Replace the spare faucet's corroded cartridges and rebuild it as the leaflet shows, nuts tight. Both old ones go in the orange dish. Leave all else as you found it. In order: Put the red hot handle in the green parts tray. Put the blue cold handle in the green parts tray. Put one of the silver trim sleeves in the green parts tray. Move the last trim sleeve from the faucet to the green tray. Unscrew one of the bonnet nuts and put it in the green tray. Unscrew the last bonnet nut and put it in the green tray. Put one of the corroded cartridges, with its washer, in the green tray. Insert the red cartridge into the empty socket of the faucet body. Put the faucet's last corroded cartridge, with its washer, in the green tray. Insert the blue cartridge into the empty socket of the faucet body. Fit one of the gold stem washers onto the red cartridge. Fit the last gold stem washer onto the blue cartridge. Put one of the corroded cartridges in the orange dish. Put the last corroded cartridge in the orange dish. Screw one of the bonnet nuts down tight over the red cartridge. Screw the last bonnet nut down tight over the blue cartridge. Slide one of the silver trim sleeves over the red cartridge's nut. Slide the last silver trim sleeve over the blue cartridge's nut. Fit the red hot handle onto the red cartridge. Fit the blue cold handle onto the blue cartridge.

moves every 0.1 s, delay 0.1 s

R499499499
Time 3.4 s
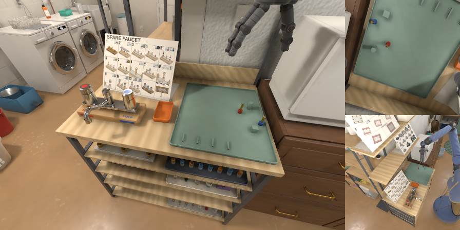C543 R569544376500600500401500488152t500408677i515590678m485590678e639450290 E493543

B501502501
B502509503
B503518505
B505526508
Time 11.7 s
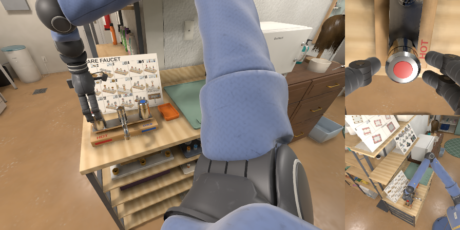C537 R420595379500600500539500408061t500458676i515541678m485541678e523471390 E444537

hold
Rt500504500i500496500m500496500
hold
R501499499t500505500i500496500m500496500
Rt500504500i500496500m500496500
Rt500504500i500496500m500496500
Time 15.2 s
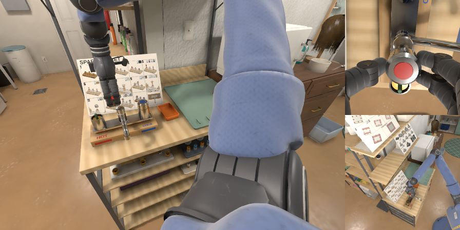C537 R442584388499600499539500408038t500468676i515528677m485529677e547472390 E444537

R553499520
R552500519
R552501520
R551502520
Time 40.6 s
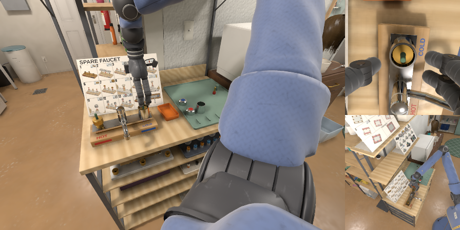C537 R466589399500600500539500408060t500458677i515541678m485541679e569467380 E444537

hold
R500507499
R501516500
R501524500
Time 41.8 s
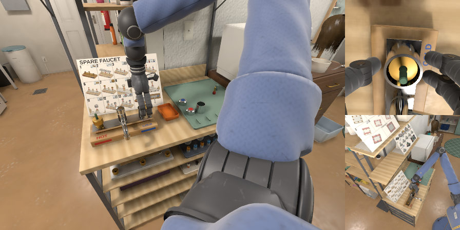C537 R466604399500600500539500408060t500458677i515541678m485541679e566474386 E444537

Rt500505500i500495500m500494500
R500498499t500505500i500495500
Rt500505500i500495500m500494500
Rt500505500i500495500m500494500
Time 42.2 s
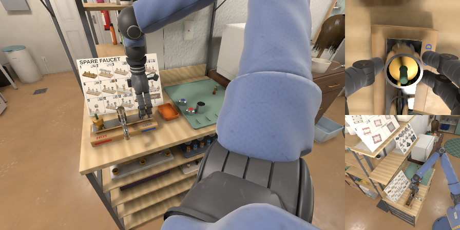C537 R466604399500600500539500408052t500462677i515537678m485536679e567474386 E444537

R500498498t500505500i500495500m500494500
Rt500501500i500495500m500499500
Rt500504499i500498499m500497499
Rt500509498i500495499m500493498
Rt500513496i500492498m500490497
R500496499t500513496m500490497
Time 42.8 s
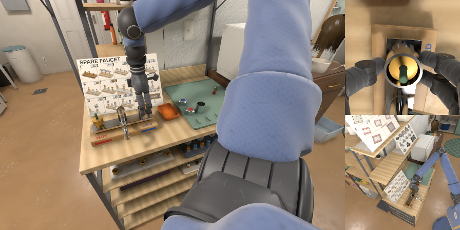C537 R466604399500600500539500408045t500465677i515533678m485532679e566474386 E444537

R500486499t500513496i500490497m500489497
R500474498t500512497
R501461497500501500500
R501454498i500491498
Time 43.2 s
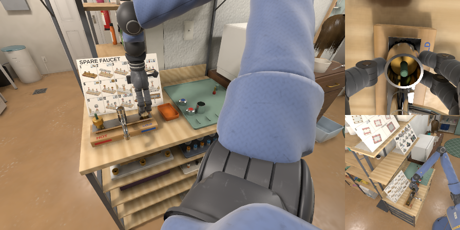C537 R466599399500600500539500408043t500467676i515532678m485532678e568471384 E444537

R503459501
R508470506
R519486515
R529499523
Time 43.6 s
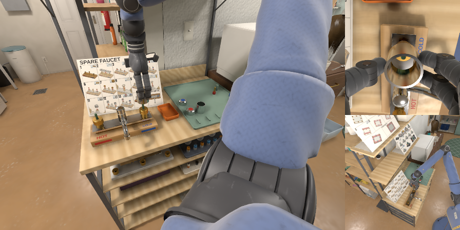C537 R468583400500600500538500408043t500466676i515532678m485532678e572465377 E444537

R536508528
R539512530
R539513530
R539514530
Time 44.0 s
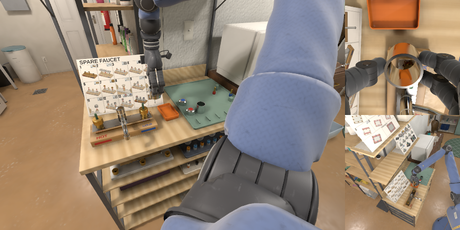C537 R480584410499600499538500408043t500466676i515532678m485532678e584471376 E444537

R538514530e519513499
R539514531501501499500e510496490
R539513531e507493489
R540512530e510502495
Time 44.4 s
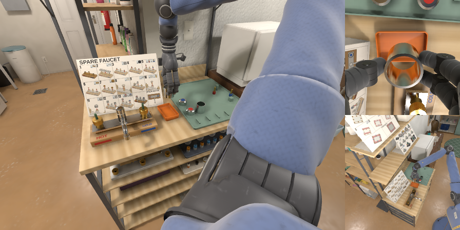C537 R498592425499600499538499407043t500466676i515532678m485532678e592475374 E444537

R540513531e513509499
R540514532e511510501
R539514531e508510502
R538515529e506510504
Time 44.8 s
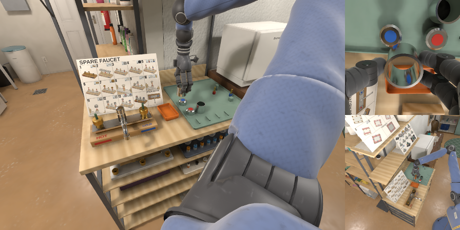C537 R513597438499600499538499407043t500466676i515532678m485532678e597477372 E444537

R532519524e505512506
R524524518e504515509
R513529510501501500500e502518512
R505531503e502519513
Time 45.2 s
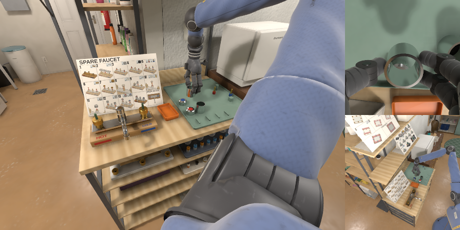C537 R528605450499600499538499407043t500466676i515532678m485532678e599481374 E444537

R501524499e501516511
R500514498e500512508
R500504498e500507505
hold
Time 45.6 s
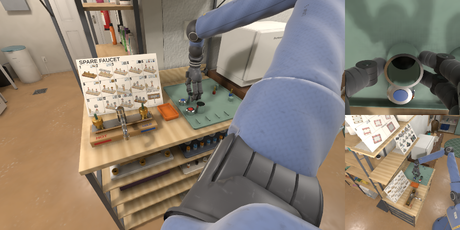C537 R530618451499600499537499407043t500466676i515532678m485532678e600487377 E444537

hold
hold
R500499499t500509498i500493499m500492499
Rt500503499i500498499m500497499
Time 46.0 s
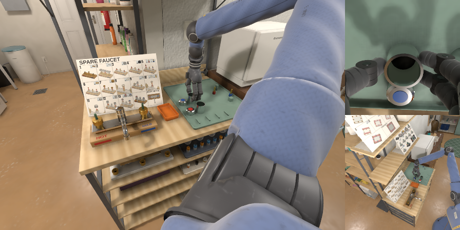C537 R530619452499600500537500407043t500466676i515532678m485532678e600487378 E444537

R500499498t500499500i500501500m500501500
Rt500498500i500502500m500502500
R500497499t500497500i500503500m500503500
R500494499t500496500i500504500m500504500
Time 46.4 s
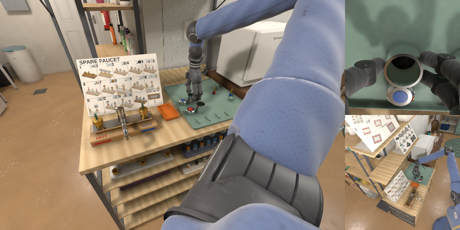C537 R530619451499600500537500407047t500464677i515534678m485534678e600487378 E444537

R500484498500502500500t500493500i500507500m500507500
R500473498500504500500t500495500
R496466495500506500500
R489465491500508500500
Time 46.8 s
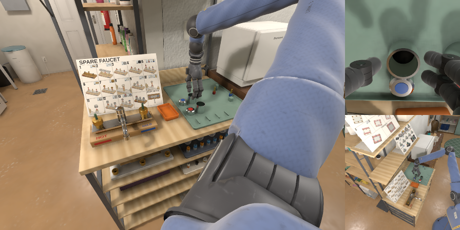C537 R530613451499600500534500406058t500459677i515540678m485539678e600484375 E444537

R476471483500511500500
R463478475500514500500
R456484471499516500500
R454487469499517500500
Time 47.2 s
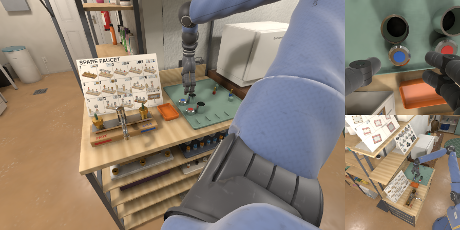C537 R520601445499600501519501402060t500458676i515541678m485541678e599480374 E444537

R454488468499518500500
R455487468499519500500
R456487469499519500500
R457487470499519501500
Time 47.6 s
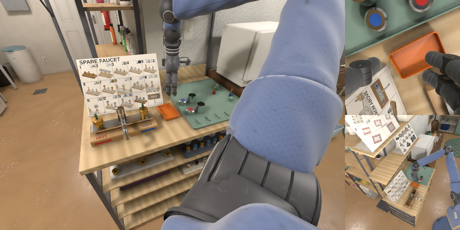C537 R498595431500600500488500401060t500458676i515541678m485541678e592480378 E444537

R458488471499519501500
R459488472500519501500
R458488472500519501500
R458489471499519501500
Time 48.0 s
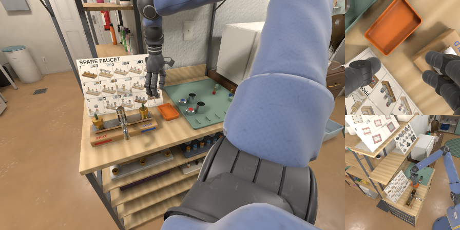C537 R480591419500600501460501408060t500458676i515541678m485541678e582477382 E444537

R458489471499519501500
R457490471499519501500
R456491470499519501500
R455493469499518501500
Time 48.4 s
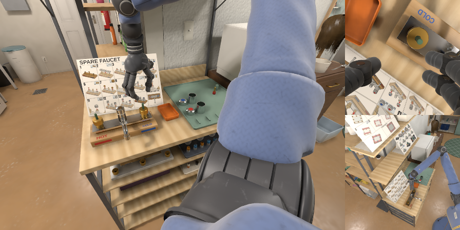C537 R462587407501600501436501423060t500458676i515541678m485541678e567471384 E444537

R453493468499518502500
R454494469500518502500
R453495469500518501500
R453496468499516501500e458501507
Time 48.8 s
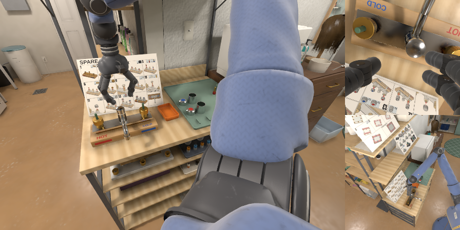C537 R445585395500600501419501441060t500458676i515541678m485541678e550465384 E444537

R453498468499514501500e460510512
R457502471499513501500e462510510
R468508478499510501500e470514512
R481512486499506502500e482521517
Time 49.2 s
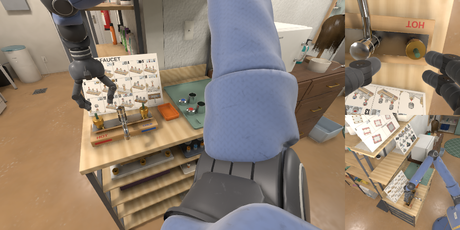C537 R424585381501600501408501462060t500458676i515541678m485541678e531464385 E444537

R492510494500503502500e494519515
R498503498500501501500
hold
hold
